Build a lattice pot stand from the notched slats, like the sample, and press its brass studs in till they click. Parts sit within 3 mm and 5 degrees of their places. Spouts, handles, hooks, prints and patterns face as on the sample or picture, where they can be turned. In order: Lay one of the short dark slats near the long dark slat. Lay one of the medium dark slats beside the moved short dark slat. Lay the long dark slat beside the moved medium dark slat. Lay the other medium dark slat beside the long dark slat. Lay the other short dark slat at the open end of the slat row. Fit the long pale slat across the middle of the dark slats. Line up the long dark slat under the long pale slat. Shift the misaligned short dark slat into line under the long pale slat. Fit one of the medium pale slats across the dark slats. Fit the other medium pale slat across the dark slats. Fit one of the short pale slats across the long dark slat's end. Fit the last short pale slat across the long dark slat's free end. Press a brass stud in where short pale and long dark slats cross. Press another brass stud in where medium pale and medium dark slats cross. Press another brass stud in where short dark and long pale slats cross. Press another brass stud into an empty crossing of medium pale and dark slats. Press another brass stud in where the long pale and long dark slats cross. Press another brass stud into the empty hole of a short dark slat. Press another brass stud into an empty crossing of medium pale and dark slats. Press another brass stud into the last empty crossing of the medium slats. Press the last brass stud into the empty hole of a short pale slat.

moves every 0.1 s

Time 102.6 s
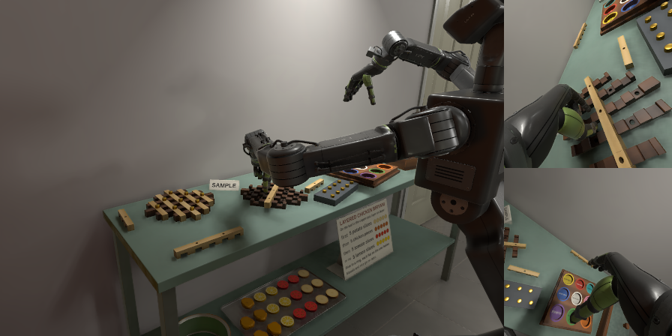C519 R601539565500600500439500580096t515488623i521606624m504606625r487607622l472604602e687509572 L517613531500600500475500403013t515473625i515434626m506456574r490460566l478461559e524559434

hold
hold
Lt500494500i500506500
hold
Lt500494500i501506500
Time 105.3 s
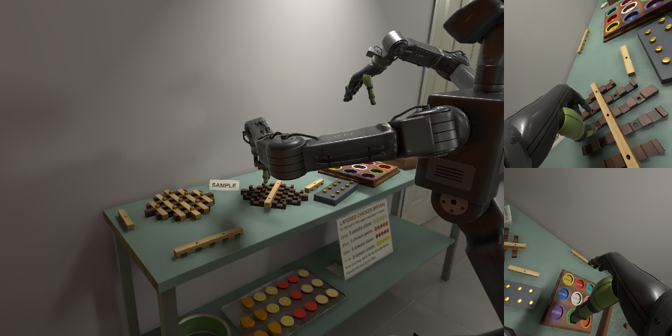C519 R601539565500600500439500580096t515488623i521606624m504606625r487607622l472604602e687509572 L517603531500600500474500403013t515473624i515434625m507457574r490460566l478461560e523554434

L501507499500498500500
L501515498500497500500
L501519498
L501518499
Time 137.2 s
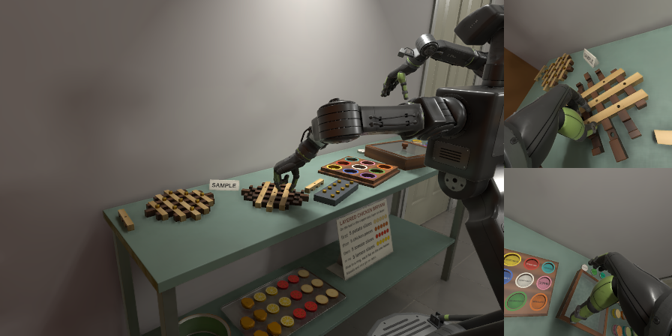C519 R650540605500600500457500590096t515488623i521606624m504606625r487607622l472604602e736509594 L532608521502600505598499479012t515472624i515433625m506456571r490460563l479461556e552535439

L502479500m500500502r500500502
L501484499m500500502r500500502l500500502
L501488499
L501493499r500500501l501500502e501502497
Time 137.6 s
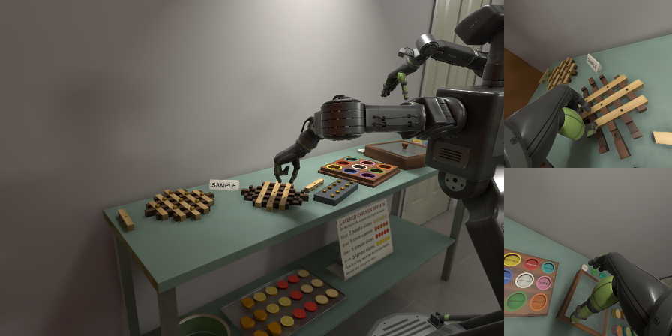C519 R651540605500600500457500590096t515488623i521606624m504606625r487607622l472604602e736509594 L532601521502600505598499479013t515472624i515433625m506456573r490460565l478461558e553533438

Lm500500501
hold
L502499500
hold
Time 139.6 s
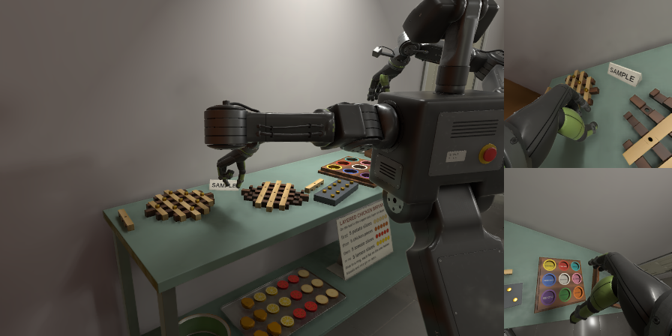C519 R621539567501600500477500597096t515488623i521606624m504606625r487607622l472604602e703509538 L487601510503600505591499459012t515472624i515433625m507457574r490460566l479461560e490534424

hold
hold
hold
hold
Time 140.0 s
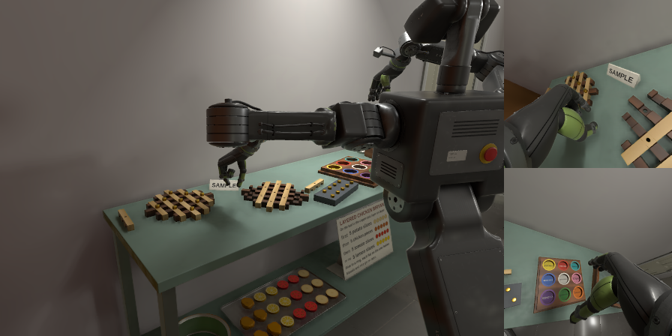C519 R621540568500600500478500597096t515488623i521606624m504606625r487607622l472604602e702509538 L488600511503600505591499459012t515472624i515433625m507457574r490460566l479461560e490534424

hold
hold
hold
hold
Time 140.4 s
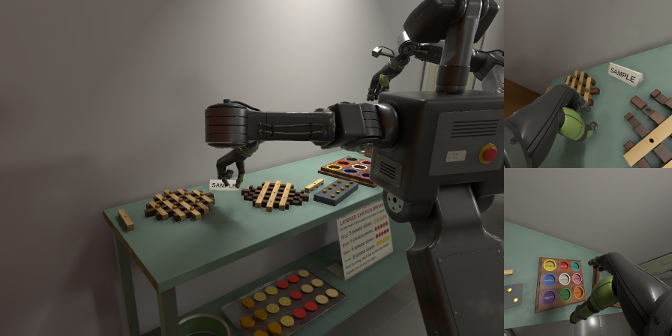C519 R620539567500600500478500597096t515488623i521606624m504606625r487607622l472604602e702509538 L487601510503600505591499459012t515472624i515433625m507457574r490460566l479461560e490534424

hold
hold
L504496501500504500500t500503500i500498500
L508493503500509500500
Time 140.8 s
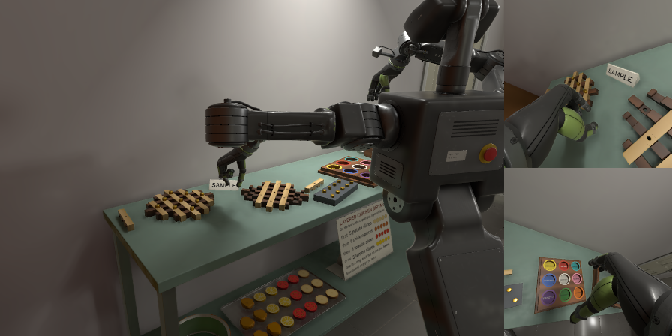C519 R621540567500600500478500597096t515488623i521606624m504606625r487607622l472604602e702509538 L488600511503600505589499455015t515474624i515432625m507456574r490460566l479461560e490534424

L512493505500514500500i500498500
L514494507500517501500
L516495507500518501500
L516495507500519500500
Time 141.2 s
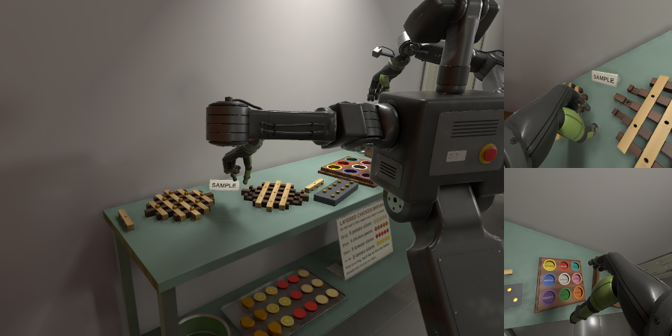C519 R621540567500600500478500597096t515488623i521606624m504606625r487607622l472604602e702509538 L494598514504600504575500434017t515475624i515431625m506456574r490460566l479461560e490533423

L516496507500519500500
L516497508500519500500
L516497508500518500500
L516497508500518500500
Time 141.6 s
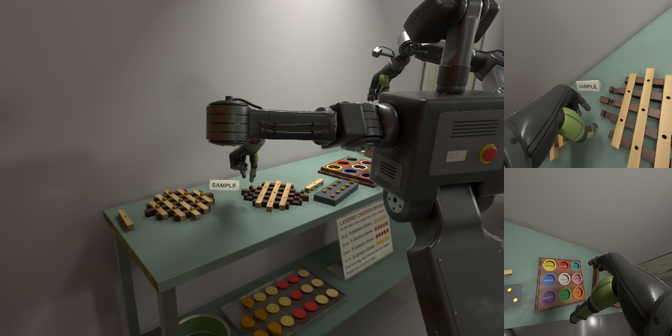C519 R621540567500600500478500597096t515488623i521606624m504606625r487607622l472604602e702509538 L501597517504600502553499415017t515475624i515431625m506456574r490460566l479461560e491532422

L516497508500519500500
L516497508500519501500
L516497508500518501500
L517498507500518500500
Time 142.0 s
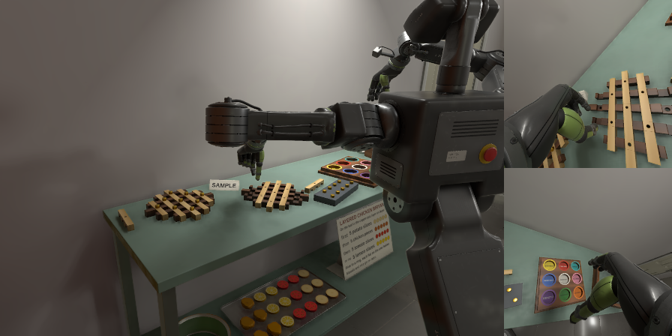C519 R621540567500600500478500597096t515488623i521606624m504606625r487607622l472604602e702509538 L507596521504600501528500404017t515475624i515431625m506456574r490460566l479461560e490533424

L517498507500519500500
L516498508500519500500
L516498508500519500500
L516499507500518500500
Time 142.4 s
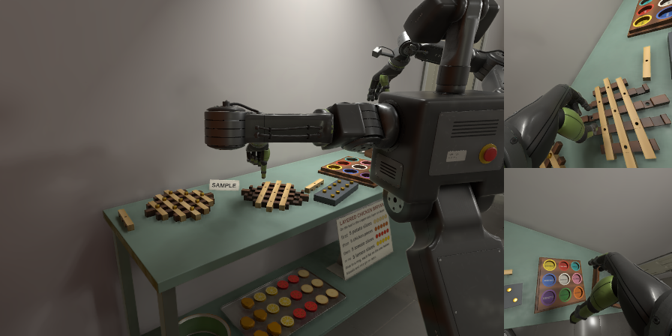C519 R620540568500600500478500597096t515488623i521606624m504606625r487607622l472604602e702509538 L514596525504600499499499400017t515475624i515431625m506456574r490460566l479461560e489536428

L516499507500518501500
L517498507500519501500
L517498508500519500500
L516499508500519500500
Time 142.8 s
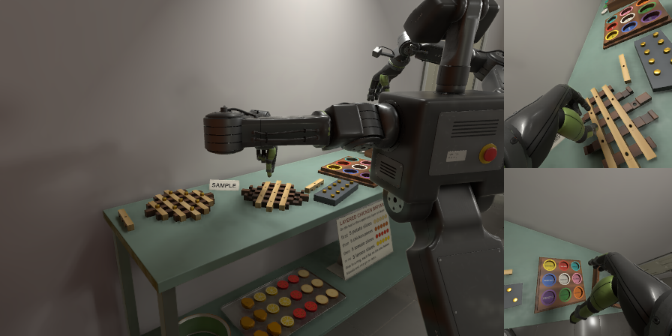C519 R621540567500600500478500597096t515488623i521606624m504606625r487607622l472604602e702509538 L521596528503600498471499404017t515475624i515431625m506456574r490460566l479461560e488540433

L516499507501518500500
L516498507501518500500
L517499507500519501500
L516499507500518501500
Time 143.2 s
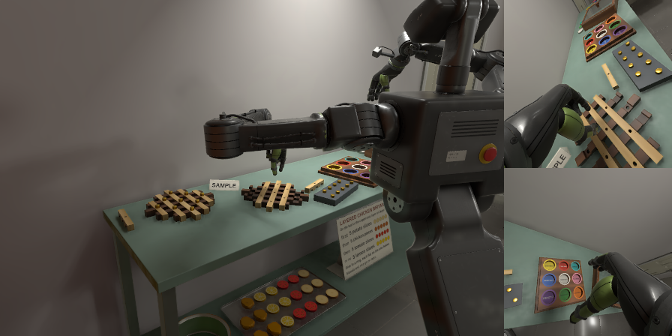C519 R621540567500600500478500597096t515488623i521606624m504606625r487607622l472604602e702509538 L527596532502600498446500416017t515475624i515431625m506456574r490460566l479461560e487545441

L510499504500511500500
hold
L501499499
hold
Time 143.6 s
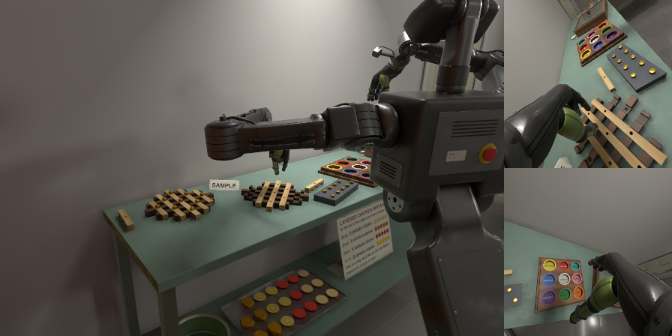C519 R621540567500600500478500597096t515488623i521606624m504606625r487607622l472604602e702509538 L529596532502600498441500419017t515475624i515431625m506456574r490460566l479461560e487546444

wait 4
L501499499
hold
hold
L508499502500508501500
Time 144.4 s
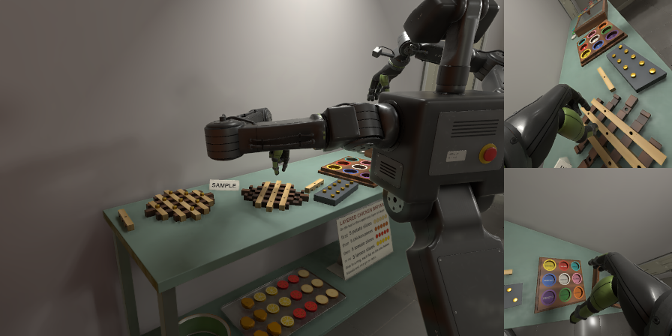C519 R621540567500600500478500597096t515488623i521606624m504606625r487607622l472604602e702509538 L529596532502600498441500419017t515475624i515431625m506456574r490460566l479461560e487546444

L514499506501516501500e501508520
L517499508501519501500e501508522
L517499508500519500500
L516500507500519500500
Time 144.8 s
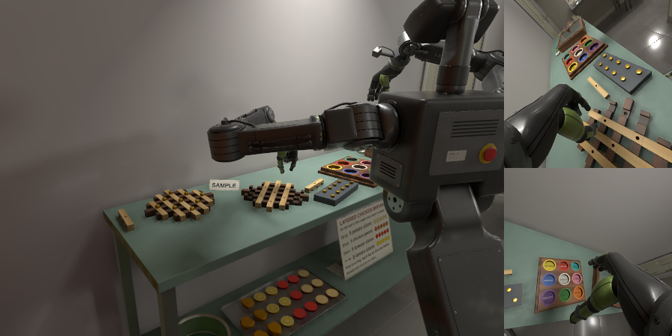C519 R621540568500600500478500597096t515488623i521606624m504606625r487607622l472604602e702509538 L536597536501600498420500440017t515475624i515431625m506456574r490460566l479461560e487550453

L516500507500519500500
L516500507500518500500
L516500508501518500500
L516500508501518501500
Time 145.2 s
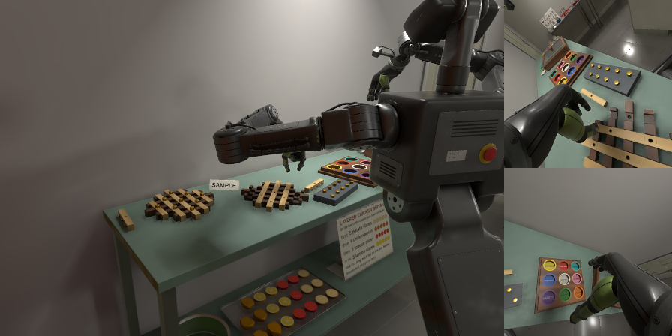C519 R621540567500600500478500597096t515488623i521606624m504606625r487607622l472604602e702509538 L542597540500600499406500465017t515475624i515431625m506456574r490460566l479461560e490555464

L517500507500519501500
L517500507500519500500
L516501507500518500500
L516501507500518500500
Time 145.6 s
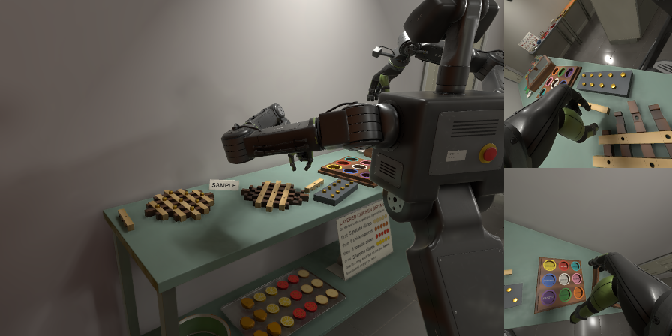C519 R621540568500600500478500597096t515488623i521606624m504606625r487607622l472604602e702509538 L549598543500600499400500493017t515475624i515431625m506456574r490460566l479461560e494558476

L516501507500518500500e513502527
L516502507501518500500
L516502507501519500500
L516502507500519500500
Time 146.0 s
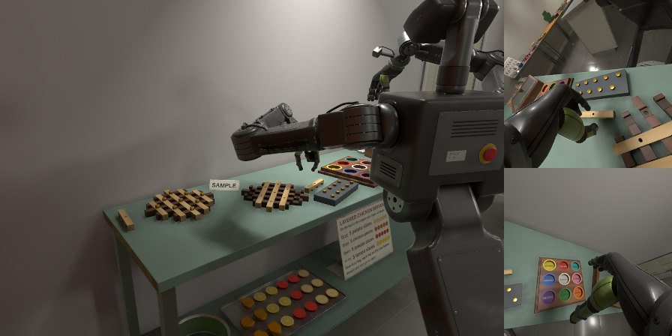C519 R621540567500600500478500597096t515488623i521606624m504606625r487607622l472604602e702509538 L556599547500600500402500521017t515475624i515431625m506456574r490460566l479461560e500560487

L516502508500518500500
L516503507500518500500
L515504507500518500500
L514505506501517500500
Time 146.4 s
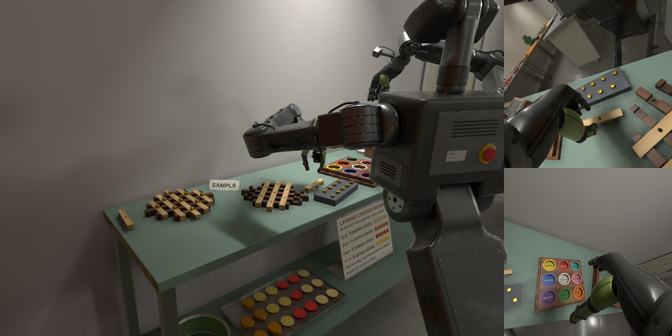C519 R621540568500600500478500597096t515488623i521606624m504606625r487607622l472604602e702509538 L562601550501600500412501547017t515475624i515431625m506456574r490460566l479461560e509561498

L513506506501516500500
L510507504500513500500
L507506502500509500500
L504504501
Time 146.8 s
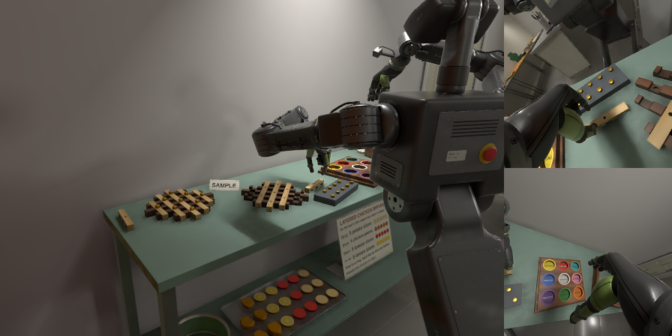C519 R621540568500600500478500597096t515488623i521606624m504606625r487607622l472604602e702509538 L566605552501600500421501562017t515475624i515431625m506456574r490460566l479461560e515562504

L501501500501501501500
hold
L500499499500500500500
hold
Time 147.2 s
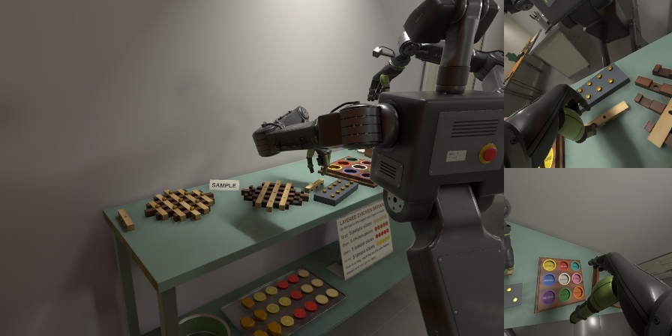C519 R621540567500600500478500597096t515488623i521606624m504606625r487607622l472604602e702509538 L566605552500600500421500562017t515475624i515431625m506456574r490460566l479461560e516562505

hold
hold
hold
L500499498
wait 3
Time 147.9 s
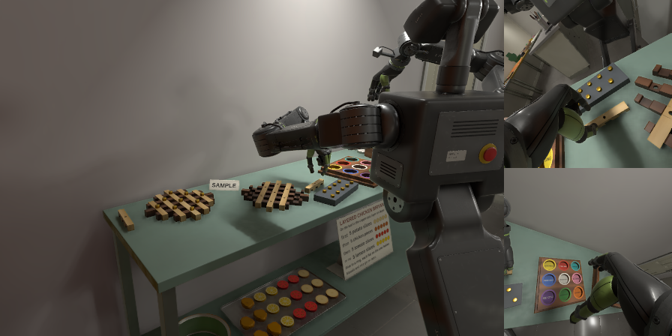C519 R621540568500600500478500597096t515488623i521606624m504606625r487607622l472604602e702509538 L566605552500600500421500562017t515475624i515431625m506456574r490460566l479461560e516562504

L501507501
L502515503e505503503
L502519502
L501517501
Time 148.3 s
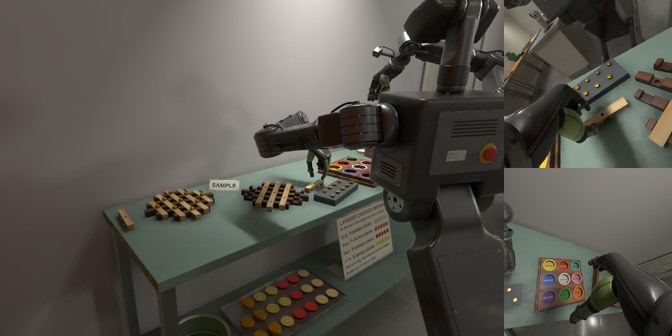C519 R621540568500600500478500597096t515488623i521606624m504606625r487607622l472604602e702509538 L567611553500600500421500562017t515475624i515431625m506456574r490460566l479461560e517563505

L501514499
L500509498
L500504499
hold
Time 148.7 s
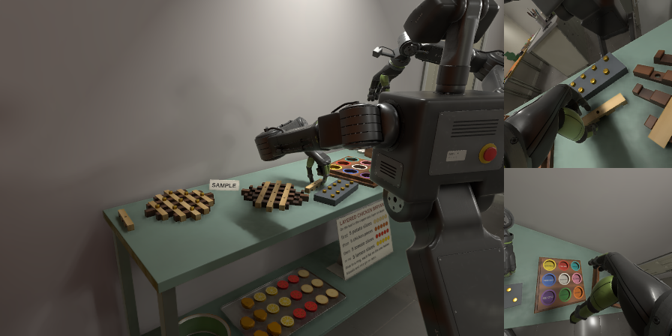C519 R621540568500600500478500597096t515488623i521606624m504606625r487607622l472604602e702509538 L567615553500600500421500562017t515475624i515431625m506456574r490460566l479461560e518565505

hold
Lt500494500i500505500
Lt500489500i500511500
Lt500496500i500505500
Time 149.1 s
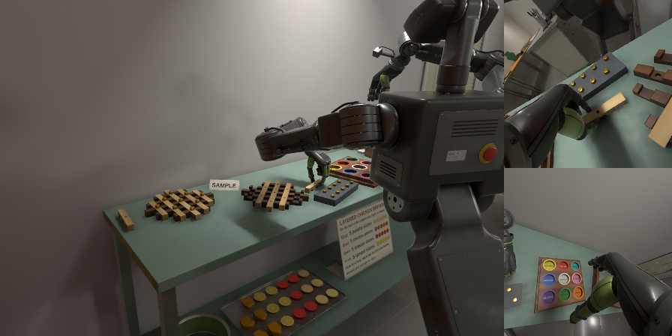C519 R621540568500600500478500597096t515488623i521606624m504606625r487607622l472604602e702509538 L567615553500600500421500562009t515470624i515436625m506456574r490460566l479461560e518566505

Lt501495499i501505499m500500499r500500499l500500499
Lt501492497i501507497m500500497r500500497l500500497
Ll501500497
Li501507498m500500497r500500497
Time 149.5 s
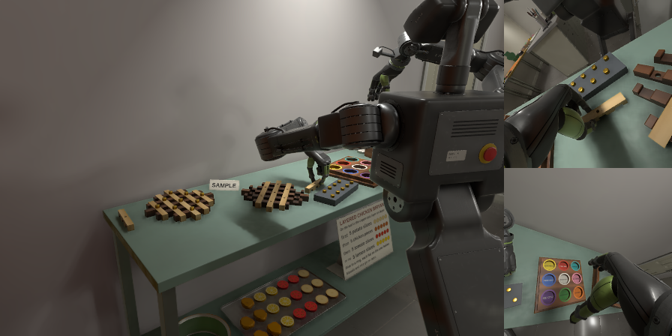C519 R621540568500600500478500597096t515488623i521606624m504606625r487607622l472604602e702509538 L567615553500600500421500562005t515467623i515438625m507456572r490460563l479461557e518566505

Lm500500497r500500497l501499497
Lt500493499m500500497
Lm500500497r500500497l500500498
L500495499m500500497r500500497l500500498
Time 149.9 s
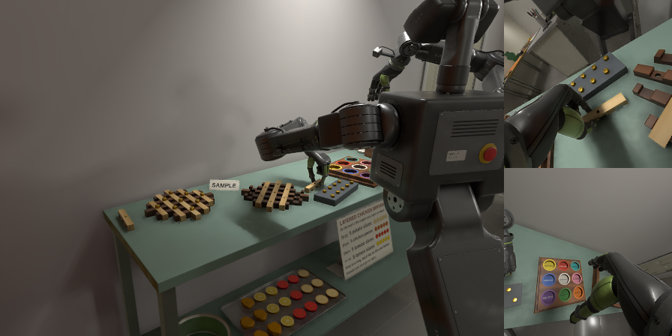C519 R621540568500600500478500597096t515488623i521606624m504606625r487607622l472604602e702509538 L567615553500600500421500562005t515468624i516438625m507456568r490460560l479460554e518565505

L500490499
L500483499m500500497r500499498l500499498
L499478496500499500500
L491479487500494500500m500500497r499499498
